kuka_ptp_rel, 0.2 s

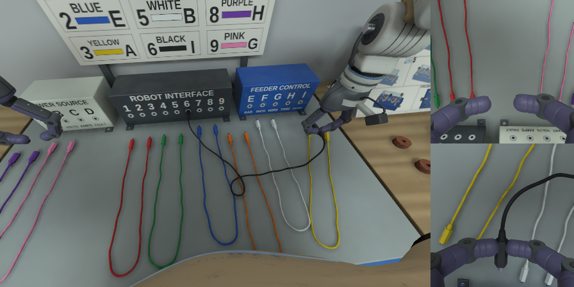R joints 142 48 -126 123 -75 27 69, 338 -332 84, 1 0 -100, 0 100 0, 6, tips 0 -11 129, 0 11 130. L joints 152 34 -122 113 -77 44 71, 348 271 176, 0 0 -100, 0 100 0, 22, tips 0 19 130, 0 -19 130. Torso joints 375. Base. Camera 109 -17 415, 59 -10 -80, -18 -98 0

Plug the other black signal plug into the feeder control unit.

R: PTP_REL {A1 -0.09, A2 -0.36, A3 0.13, A4 -0.08, A5 0.06, A6 0.10, A7 0.26}
R: GRIP(0.0)
L: PTP_REL {A1 -0.03, A2 0.24, A3 -0.21, A4 -0.06, A5 -0.03, A6 -0.10, A7 -0.34}
L: GRIP(21.8)
SET_base({forward -1.5, left -28.6, turn_left -3.01})
